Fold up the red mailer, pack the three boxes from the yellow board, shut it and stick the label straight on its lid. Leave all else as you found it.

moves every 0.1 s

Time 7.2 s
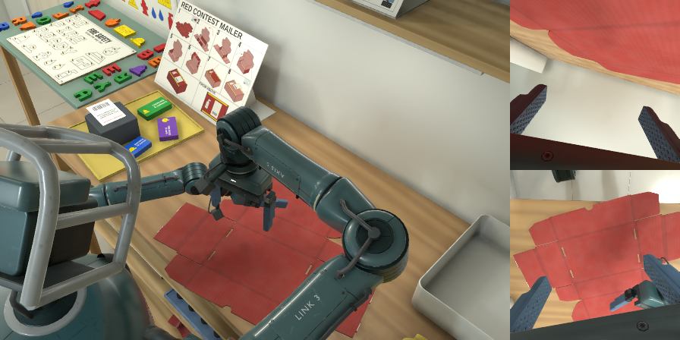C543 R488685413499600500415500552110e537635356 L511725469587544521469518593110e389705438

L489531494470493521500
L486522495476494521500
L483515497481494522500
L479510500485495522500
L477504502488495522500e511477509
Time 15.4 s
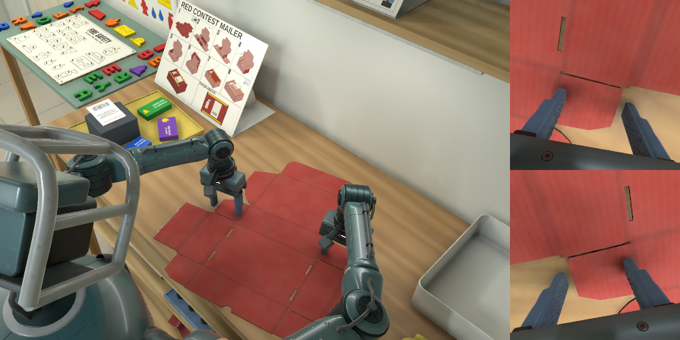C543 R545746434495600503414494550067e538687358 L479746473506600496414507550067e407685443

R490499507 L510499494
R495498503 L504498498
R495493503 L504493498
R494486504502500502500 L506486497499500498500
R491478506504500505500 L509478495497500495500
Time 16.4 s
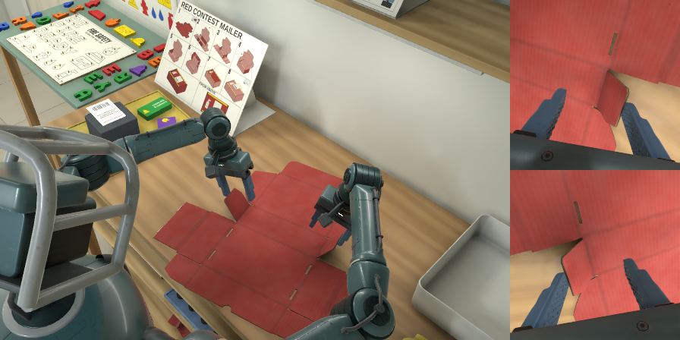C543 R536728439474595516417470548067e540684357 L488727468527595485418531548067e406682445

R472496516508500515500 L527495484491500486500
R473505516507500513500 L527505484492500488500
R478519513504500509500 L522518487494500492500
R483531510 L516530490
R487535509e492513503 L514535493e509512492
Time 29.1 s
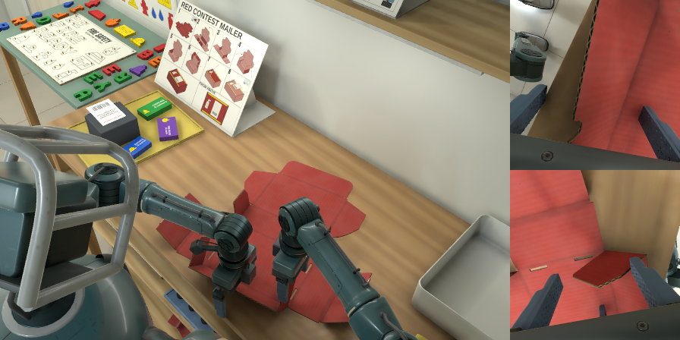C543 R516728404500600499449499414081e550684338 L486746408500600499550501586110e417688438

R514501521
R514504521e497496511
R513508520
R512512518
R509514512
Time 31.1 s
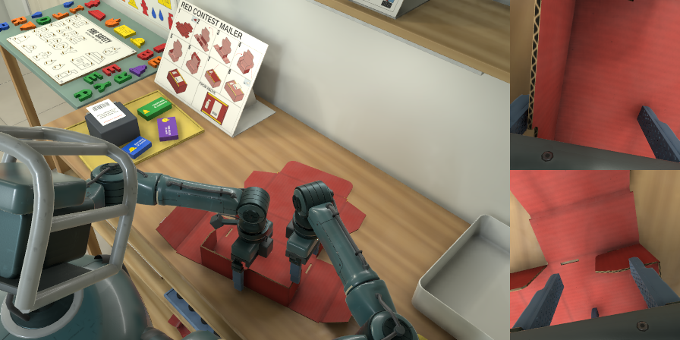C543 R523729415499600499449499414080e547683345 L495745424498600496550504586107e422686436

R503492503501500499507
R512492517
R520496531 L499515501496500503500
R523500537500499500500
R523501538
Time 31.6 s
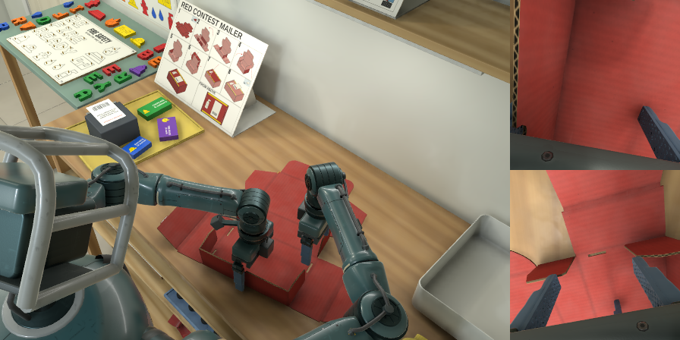C543 R530726428500600499450499414087e544680353 L495745424499600498550502587109e422686436

R524501538
R522502535500499499500
R514512521
R505522507
R502527501
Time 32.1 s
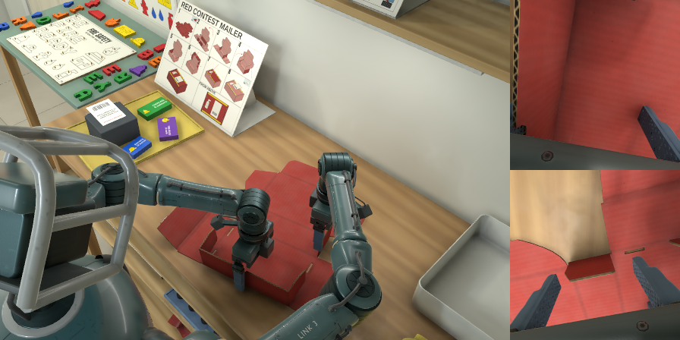C543 R537732439500600500450500413087e535678365 L495745424499600498550502587109e422686436

R500526500
R498516497 L498515500
R497506493e508500491
R496502491e509498490
R495501491e506503491
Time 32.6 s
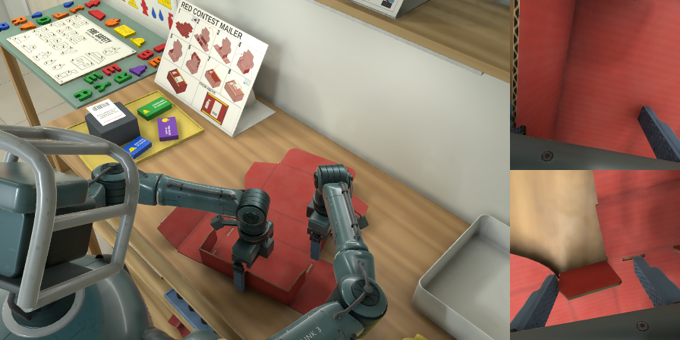C543 R536736437501600502450502413089e538681361 L495745424499600498550502587109e422686436

R494499489e506502491
R493496487
R492494485
R491494484
R490495482
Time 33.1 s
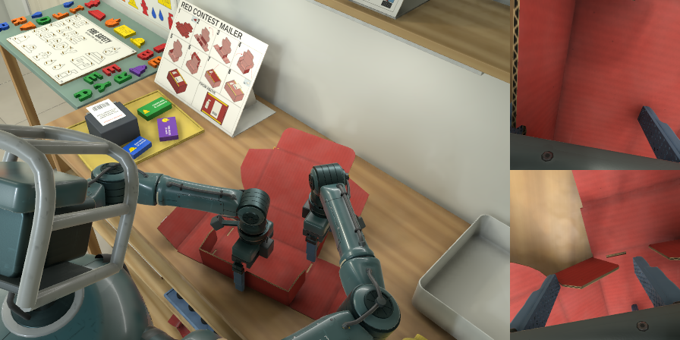C543 R533730431502600503450503413088e542680356 L495745424499600498550502587109e422686436

R490497481
R489498481494500504500
R489499480491500506500
R489502480490500506500
R489505480491500505500
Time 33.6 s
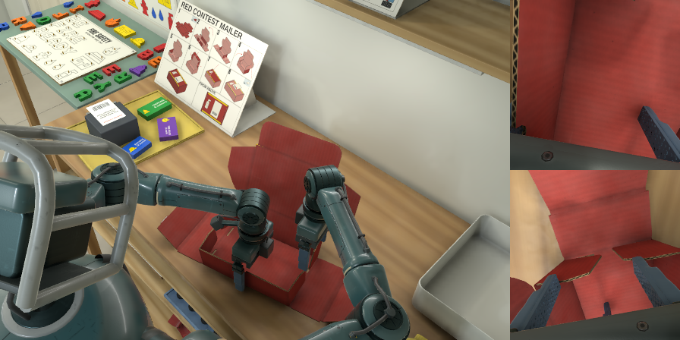C543 R527727421497600494450493414087e545680352 L495745424499600498550502587109e422686436

R489509481493500504500
R491511483
R495510490
hold
hold
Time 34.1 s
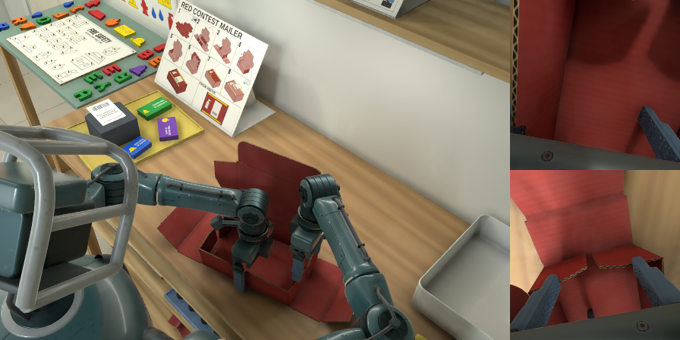C543 R524728415495599491450490414086e546682348 L495745424499600498550502587109e422686436

hold
R500510499504500497496
R500513500509499494485
R501512501505499497500
R502513503 L498511500
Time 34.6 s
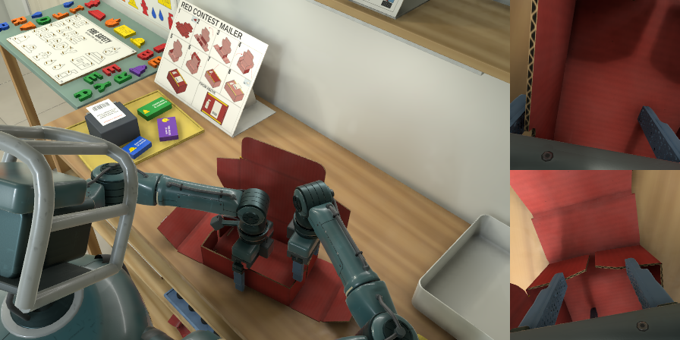C543 R523729416500600500451501413071e547683345 L495745424499600498550502587109e422686436

L499490501e502491502
L500466501
L502448501
L498448502498498501460
L484469511499490500460
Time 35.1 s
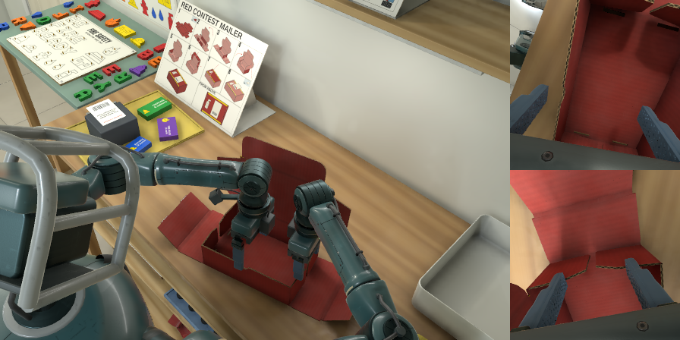C543 R524729416500600501451501413070e547683345 L494724425497600494547506588103e422676439

L470491520500482499460
R501512500499500500500 L464501525499479499460
L463502525499479499460e456502516
L463502525500478499460
L463502525500478499460
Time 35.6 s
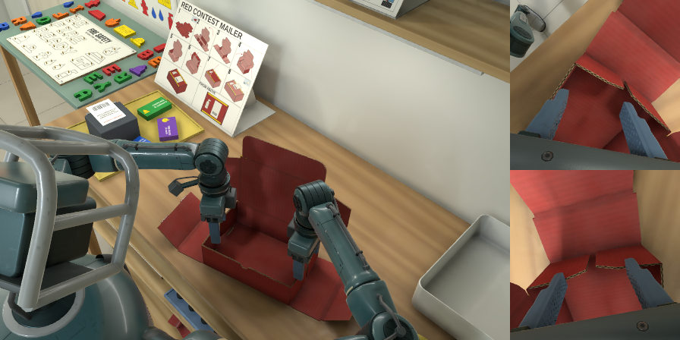C543 R524729416501600501451502413070e547683345 L473724438503600494508505600058e400677448

L463502526500478499460
L464501526499478499463
L466502524499477499500
L468504523498476499500
L471506522497474499500
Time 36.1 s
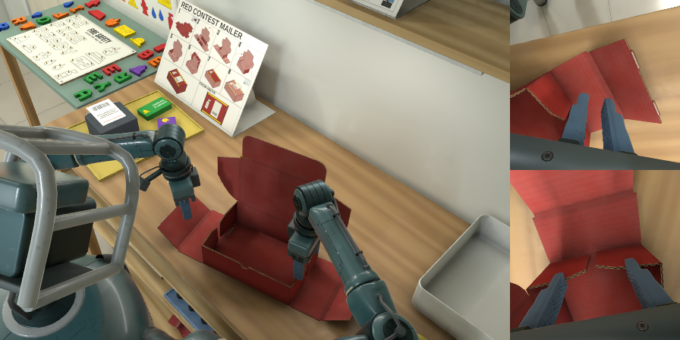C543 R524729416501600501451502413070e547683345 L454724452509599495464508593016e377679449

L475507521496471500500e472499497
Re500500500 L476509520495470500500
L476508521495470499500
L476508521495470499500
L478511520495473500500
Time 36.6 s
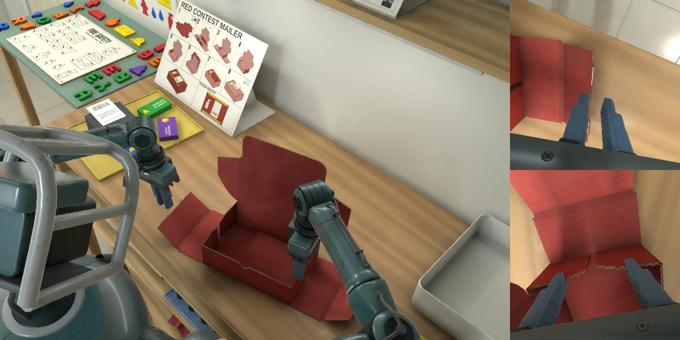C543 R524729416501600501451502413070e548682345 L440728463514599492420516557016e361679446

L488521516497483500500
L498529511
L502521506
L501508503
hold
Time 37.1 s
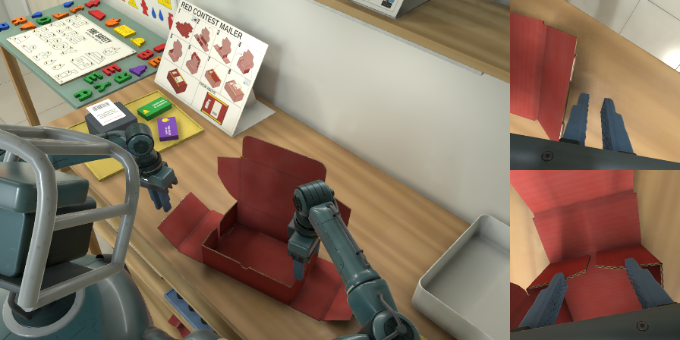C543 R524729416501600501451502413070e548682345 L438737467515598492415517549016e359682445

hold
hold
hold
L502501501
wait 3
L512503496499500500508
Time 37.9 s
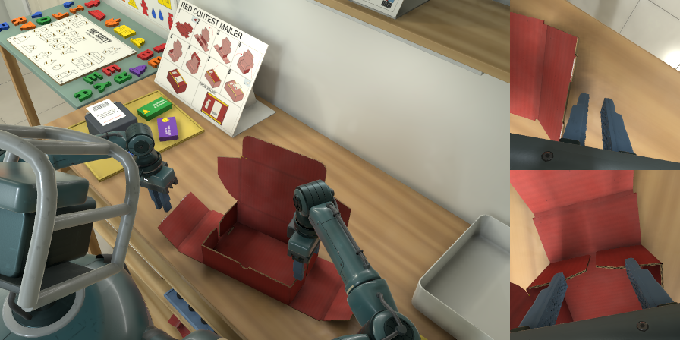C543 R524729416501600501451502413070e548682345 L438737467515599492415517549016e360682445

L523503491499500500532
L525498489
L525492488500500500528
L523485488498500497500
L521481489497500495500
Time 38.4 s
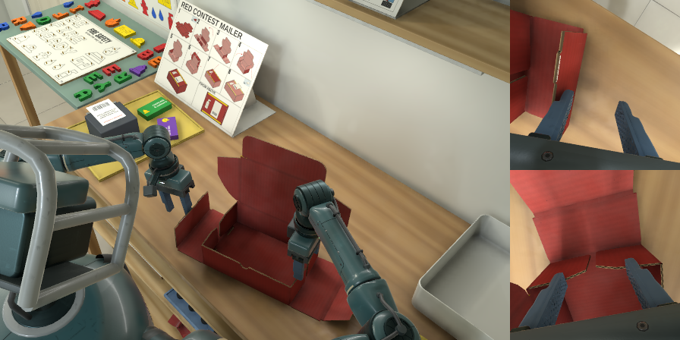C543 R524729416501600501451501413070e548682345 L450733460517598490415520549055e369683447

L523484489496500494500
L527489487496500493500e510499502
L528494486496500493500
L528497486497500494500
L528500486
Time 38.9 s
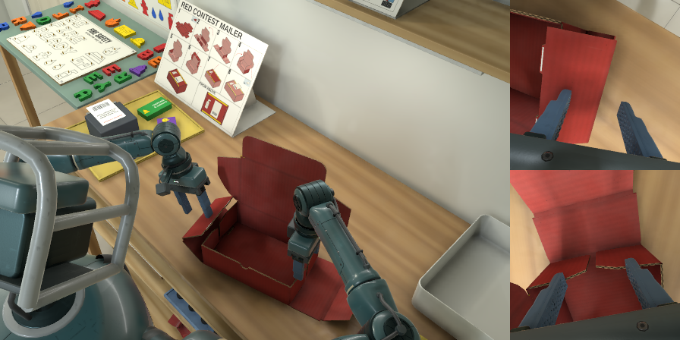C543 R524729416501600501451501413071e548682345 L464727453528594484418533547056e375684448

L528502486499500499500
L527503486
L526504488500500500497
L522504493504500501500
L517505500508499502500
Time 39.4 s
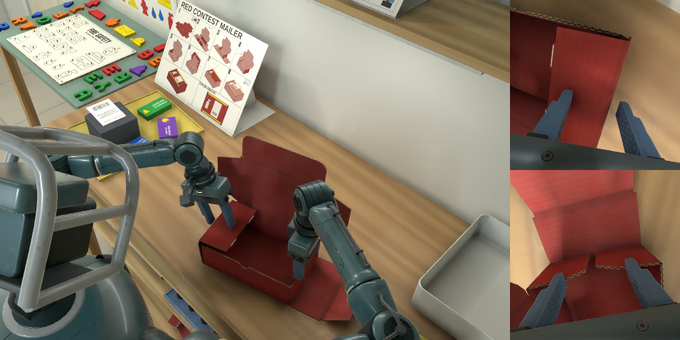C543 R524729416501600501451501413070e548682345 L478728446529595485418532548053e388685447

L510507504509499503500
L505508506509499504500
L503508506509499504500
L503509506509500505491
L503513507512499506500
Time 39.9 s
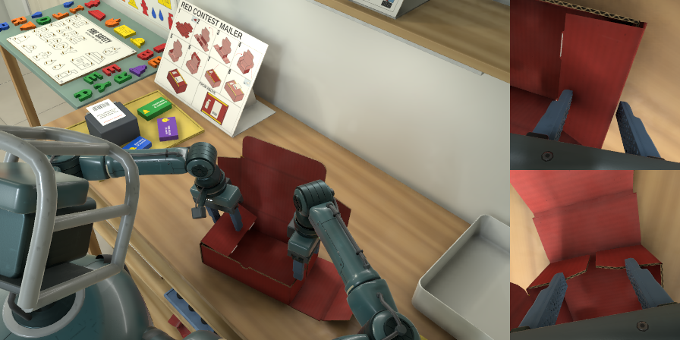C543 R524729416501600501451501413071e548682345 L481731448522597502416518551051e394684447

L502516510515497506482e512496499
L502517511514497504500e510497499
L502516511512498502490
L500515511510499500490
L499513510507500498472
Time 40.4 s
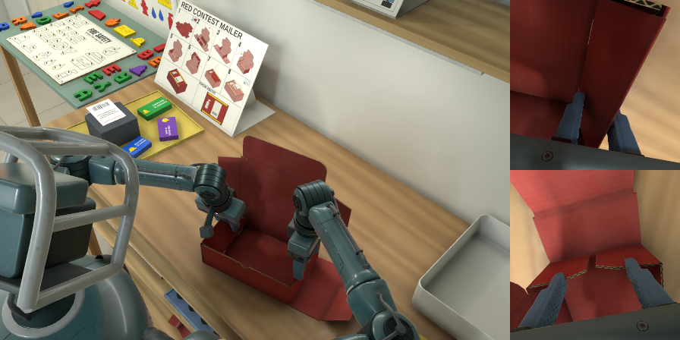C543 R524729417501600501451502413071e548682345 L481737452516595527413500550025e398683447

L497512511
R501512499 L496510509
hold
L499507506
hold
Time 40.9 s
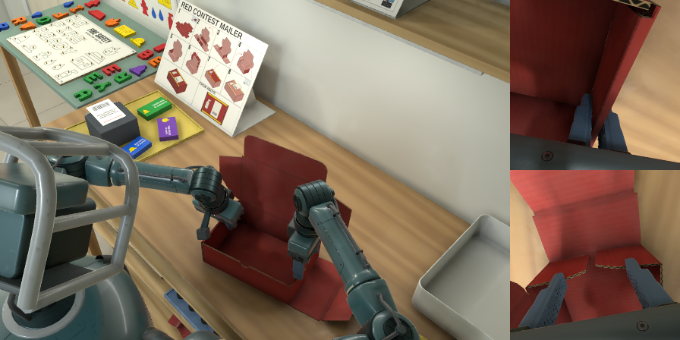C543 R524729417500600501451501413071e548682345 L480739454518594529414501551009e396684447

hold
hold
L499508506501498500507
L499514506503498499500
L499521506505498498500
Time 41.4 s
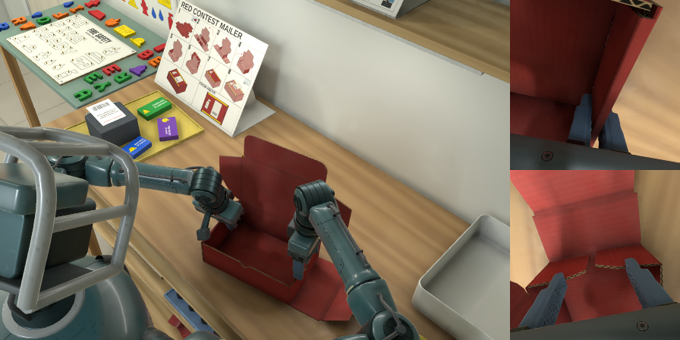C543 R524729417500600502451501413071e548682345 L480739454519593531414501551009e395684447

L498524504506498497507
L498525503507499496500
L497525502505499497500
L497524501502499499500
hold
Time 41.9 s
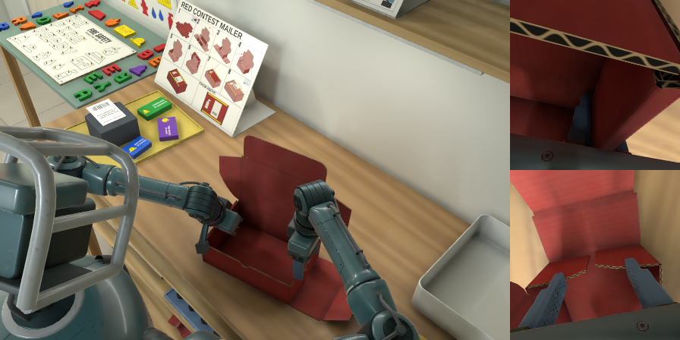C543 R524729417500600501451501413071e548682346 L481744455524588540413501550010e394687446

hold
L497521501
hold
R501510499 L497520501
R501499499 L497516501502499500500
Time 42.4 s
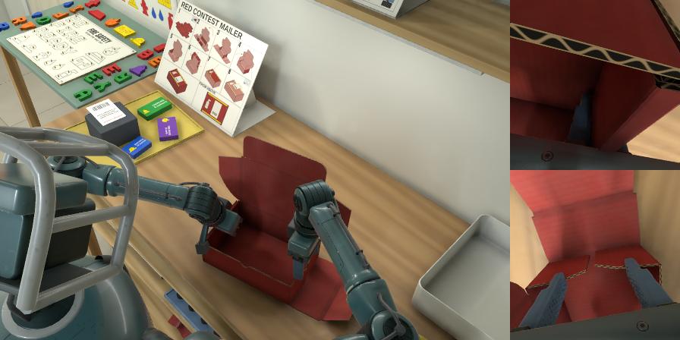C543 R524729416500600501451501413070e548682346 L481744455524588540414501550010e394688446

R503488498499503500460 L496511501
R509486493500515502460 L496510501
R515492485501527503460
R518498482501533504460
R518499482500534504466
